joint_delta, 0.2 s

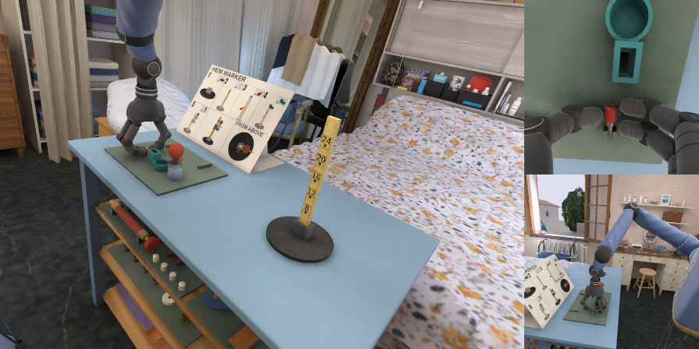R joints 118 -10 -120 102 -49 20 0, 597 269 16, 0 3 -100, -93 -37 -1, 20, tips 0 -22 158, 15 20 159, -15 21 160. Torso joints 502. Base. Camera 487 -648 422, 46 78 -43, 89 -43 18

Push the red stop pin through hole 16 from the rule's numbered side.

R499500499499500499501491t500505500i500496501m500495500
